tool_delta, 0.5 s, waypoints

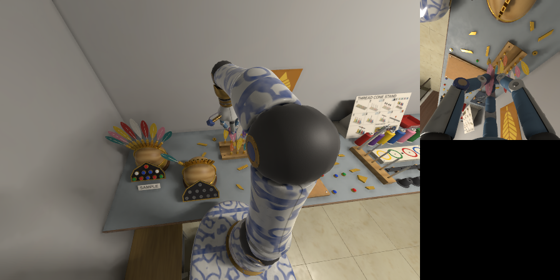R 96 426 439, 22 97 4, -11 -2 99, 0, tips 0 -6 145, 4 5 146, -5 5 145. Base. Camera 1610, 0 74 67, 100 0 0

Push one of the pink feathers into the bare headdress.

R615479457501487500563t500539464i458474440m542475442 B500500500
